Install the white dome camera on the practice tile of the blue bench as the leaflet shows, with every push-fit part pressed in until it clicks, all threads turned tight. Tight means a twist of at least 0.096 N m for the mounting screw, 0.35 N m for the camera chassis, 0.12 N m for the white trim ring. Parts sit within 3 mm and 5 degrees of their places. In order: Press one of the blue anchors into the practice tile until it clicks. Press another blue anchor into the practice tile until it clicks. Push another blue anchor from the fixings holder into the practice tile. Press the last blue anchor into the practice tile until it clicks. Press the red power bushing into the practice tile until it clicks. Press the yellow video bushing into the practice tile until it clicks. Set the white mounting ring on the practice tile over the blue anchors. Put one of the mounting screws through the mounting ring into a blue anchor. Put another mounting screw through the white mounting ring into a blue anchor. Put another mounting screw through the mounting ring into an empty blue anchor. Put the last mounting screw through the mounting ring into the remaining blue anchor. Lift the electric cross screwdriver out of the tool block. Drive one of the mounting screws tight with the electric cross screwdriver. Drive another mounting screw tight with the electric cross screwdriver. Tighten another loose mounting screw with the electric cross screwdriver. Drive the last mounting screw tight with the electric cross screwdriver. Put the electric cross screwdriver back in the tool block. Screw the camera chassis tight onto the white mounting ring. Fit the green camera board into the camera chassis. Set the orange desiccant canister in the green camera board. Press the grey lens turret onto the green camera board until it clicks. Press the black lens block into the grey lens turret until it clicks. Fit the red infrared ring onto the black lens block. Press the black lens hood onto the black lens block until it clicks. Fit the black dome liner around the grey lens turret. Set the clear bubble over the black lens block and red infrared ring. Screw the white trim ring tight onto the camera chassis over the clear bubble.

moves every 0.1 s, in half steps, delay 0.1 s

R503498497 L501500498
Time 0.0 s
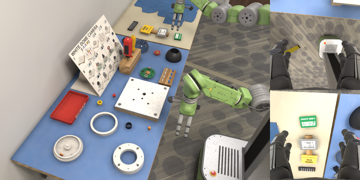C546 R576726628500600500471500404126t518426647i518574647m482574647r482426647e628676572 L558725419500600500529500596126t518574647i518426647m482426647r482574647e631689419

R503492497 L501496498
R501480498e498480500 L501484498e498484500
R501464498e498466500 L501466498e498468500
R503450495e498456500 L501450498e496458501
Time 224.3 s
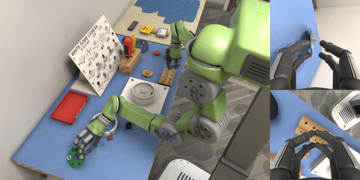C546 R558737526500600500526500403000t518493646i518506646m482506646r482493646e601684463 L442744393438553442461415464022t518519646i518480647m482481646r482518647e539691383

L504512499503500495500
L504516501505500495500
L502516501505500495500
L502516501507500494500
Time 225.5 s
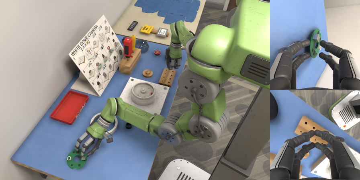C546 R558737526500600500526500403000t518493646i518506646m482506646r482493646e601684463 L444751395443562446455421458022t518519646i518480647m482481646r482519646e539691384

L514498509i500501500
L515498511
L515496513
L515494513
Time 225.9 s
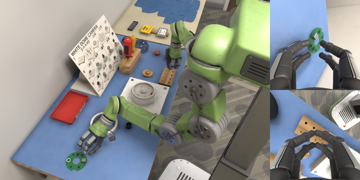C546 R558737526500600500526500403000t518493646i518506646m482506646r482493646e601684463 L447751397443562446455421458022t518519646i518481647m482481646r482519646e539691384

L515488511
L512480509
L510472506
L507464504
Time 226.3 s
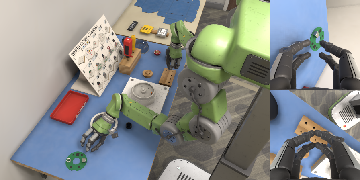C546 R558737526500600500526500403000t518493646i518506646m482506646r482493646e601684463 L449747400443562446455421458021t518519646i518481647m482481646r482519646e541690383

L503462503
L502466500
L501476498
L501488498
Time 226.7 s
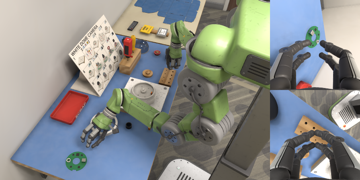C546 R558737526500600500526500403000t518493646i518506646m482506646r482493646e601684463 L450741400443562446455421458021t518519646i518481647m482481646r482519646e541689382

hold
hold
hold
Rt500503499 L500500498504488501500t501503500i500497500m500497500r500503500
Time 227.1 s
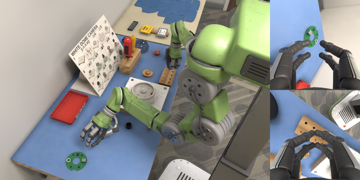C546 R558737526500600500526500403000t518493646i518506646m482506646r482493646e601684463 L450740400443562446455421458021t518519646i518481647m482481646r482519646e541689383

L499500496507474503500
L497498495511462502500
L497500495513454501500r500501500
L497500495515446503500
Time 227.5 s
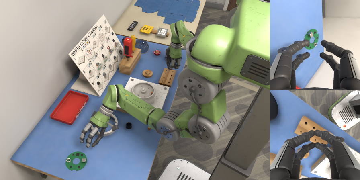C546 R558737526500600500526500403000t518493646i518506646m482506646r482493646e601684463 L450740399456565438468424443027t519522646i518479647m482478646r482522647e534687388

L498500492517440502500
L498498490519438502500
L496496491519436502500
L496498491517436502500
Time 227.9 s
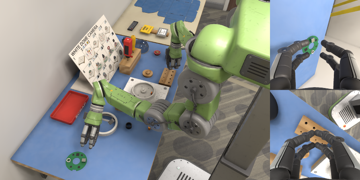C546 R558737526500600500526500403000t518493646i518506646m482506646r482493646e601684463 L450741398484572433499432427027t519522646i518478647m482478646r482522647e522682395

L495498489517438502500
L497498488519438502500
L497498488519436502500
L497498488517436502500
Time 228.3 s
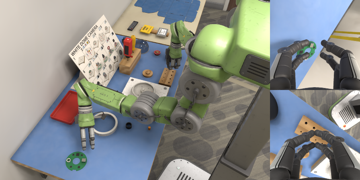C546 R558737526500600500526500403000t518493646i518506646m482506646r482493646e601684463 L449741396511580442534441426027t519522646i518478647m482478646r482522647e509674397

Re499498502 L497498488517438504500e452474487
L497498488517438504500e458476479
Re498506500 L499500486519438504500e461474474
L499498486519438502500e468472468
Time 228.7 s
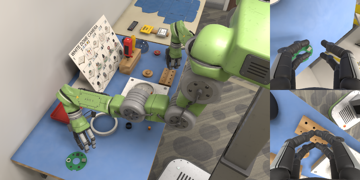C546 R558737526500600500526500403000t518493646i518506646m482506646r482493646e601684463 L449741394532587462565451442027t519522646i518478647m482478646r482522647e500668393

L501500485517438502500e476480467
Rt500502499 L499498488510438508500
L502500489501438512500
L504500489495438514500
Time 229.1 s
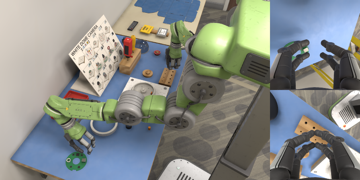C546 R558737526500600500526500403000t518493646i518506646m482506646r482493646e601684463 L449742393539591485587458474027t519522646i518478647m482478646r482522647e498665387

L504500489493438514500e520510479
L502500489491438514500e526516482
L502500491491438514500e527514483
L502498491491438516500
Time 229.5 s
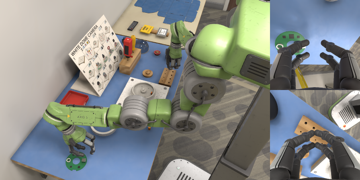C546 R558737526500600500526500403000t518493646i518506646m482506646r482493646e601684463 L449742391533594497592469523027t519522646i518478647m482478646r482522647e503667383

L504500491491438514500
L504500489491438514500
L504500489491438514500
L504500491491438514500
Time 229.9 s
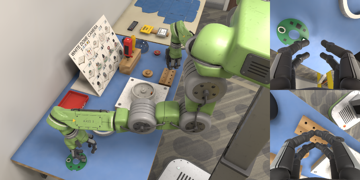C546 R558737526500600500526500403000t518493646i518506646m482506646r482493646e601684463 L449742389524597503578479559027t519522646i518478647m482478646r482522647e510668380

L504500493491438514500
L504502493491438514500
L503502495491438516500
L503502495491440514500
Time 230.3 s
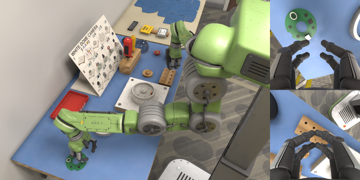C546 R558737526500600500526500403000t518493646i518506646m482506646r482493646e601684463 L449743388511599505546491588027t519522646i518478647m482478646r482522647e518668379

L503502495491440514500
L503504495491446514500
L503508495493454512500e525510500
Re500500500 L503520493496474507500e512516499
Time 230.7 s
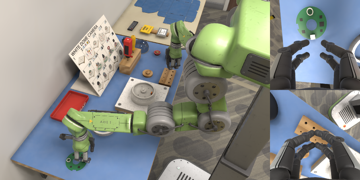C546 R558737526500600500526500403000t518493646i518506646m482506646r482493646e601684463 L449744387501600501509499600027t519522646i518478647m482478646r482522647e524670378

L502532491
L501526494500500500500
hold
hold
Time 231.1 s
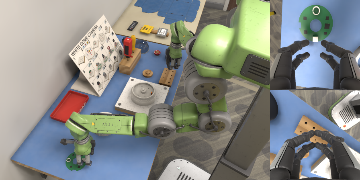C546 R558737526500600500526500403000t518493646i518506646m482506646r482493646e601684463 L448749386500600500505500600027t519522646i518478647m482478646r482522647e524672378

hold
hold
hold
L502498501
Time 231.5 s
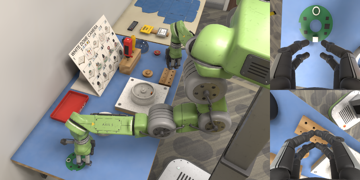C546 R558737526500600500526500403000t518493646i518506646m482506646r482493646e601684463 L449749386500600500505500600027t519522646i518478647m482478646r482522647e524672378

hold
hold
hold
L502514500
L502530500500498500500
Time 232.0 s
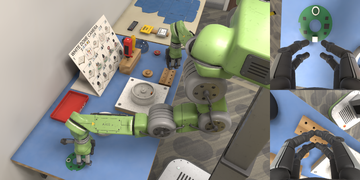C546 R558737526500600500526500403000t518493646i518506646m482506646r482493646e601684463 L449749386500600500506500600027t519522646i518478647m482478646r482522647e524672378

L502536500
L500530500
L502518500
hold
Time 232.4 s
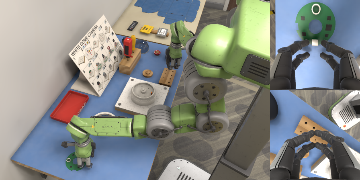C546 R558737526500600500526500403000t518493646i518506646m482506646r482493646e601684463 L448756386500600500505500600027t519522646i518478647m482478646r482522647e523674379

hold
L502500500
hold
Lt500496500i500505500m500504500r500495500
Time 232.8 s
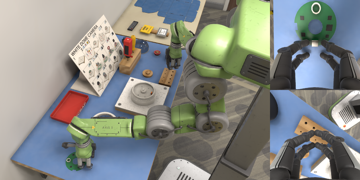C546 R558737526500600500526500403000t518493646i518506646m482506646r482493646e601684463 L449756386500600500505500600027t519522646i518479646m482478646r482522647e523674379

hold
Lm500504500r500495500
Lt500496500i500505500m500504500r500495500
Lt500496500i500504500m500504500r500495500
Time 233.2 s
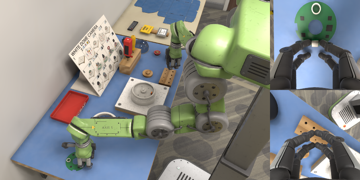C546 R558737526500600500526500403000t518493646i518506646m482506646r482493646e601684463 L449756386500600500505500600018t519517646i518483646m482482646r482516647e523674379

Li500504500m500504500r500495500
Rm500497499 Lt500496500i500505500m500504500r500495500
Lt500501500i500499500m500504500r500495500
Rm500497498 Li500499500m500504500r500495500
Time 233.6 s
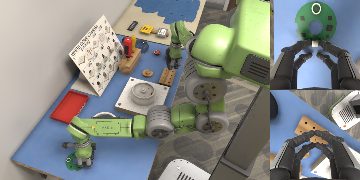C546 R558737526500600500526500403000t518493646i518506646m482506646r482493646e601684463 L449756386500600500505500600013t519515647i518485647m482487646r482511647e523674379

Lm500504500r500495500
Lm500504500r500495500
Lm500504500
Lm500504500
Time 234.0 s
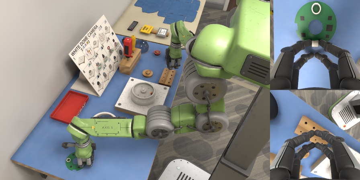C546 R558737526500600500526500403000t518493646i518506646m482506646r482493646e601684463 L449756386500600500505500600015t519516646i518485646m482492647r482506647e523674379

Lm500505500
Lt500494498i500509497m500509496r500490495
Lt500483492i500525488m500524486r500474484
Lt499473485i500538476m500536473r500461471
Lt499472483i500539473m500538470r500460468
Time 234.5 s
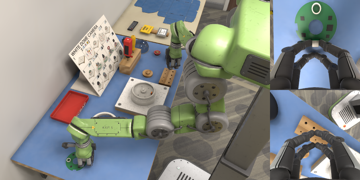C546 R558737526500600500526500403000t518493646i518506646m482506646r482493646e601684463 L449756386500600500505500600010t519514645i518488645m482494646r482504646e523674379

L502496500t500472484i500538474m500538471
L502494500i500538475
L502490500m500537472r500461469
L501486498t500473485
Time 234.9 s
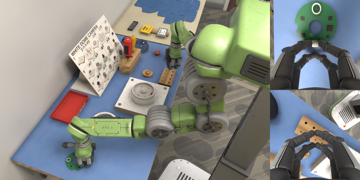C546 R558737526500600500526500403000t518493646i518506646m482506646r482493646e601684463 L449755386500600500505500600009t519513645i518488645m482495645r482504646e523674378

L501480498
L502474500
L502472500
Rm500496499 L502472500
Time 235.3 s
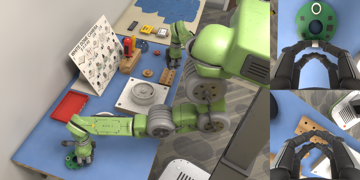C546 R558737526500600500526500403000t518493646i518506646m482506646r482493646e601684463 L449750386500600500505500600009t519513645i518488645m482495645r482504646e524672378

L502478500
L500484500
L500490500
hold
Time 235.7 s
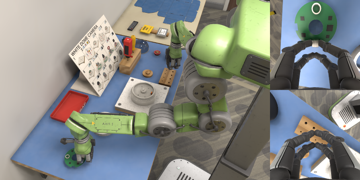C546 R558737526500600500526500403000t518493646i518506646m482506646r482493646e601684463 L449747386500600500505500600009t519513645i518488645m482495645r482504646e524671378

L502496500
hold
hold
L501498498
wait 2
L508486508500506500500
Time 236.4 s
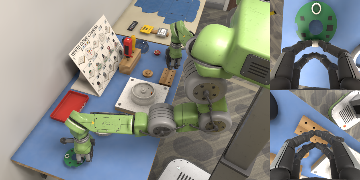C546 R558737526500600500526500403000t518493646i518506646m482506646r482493646e601684463 L449747386500600500505500600009t519513645i518488645m482495645r482504646e524671378

Rt500503499 L514476517500512500500
L518476525500530500500
L522482532500550500500
L531482552500566500500
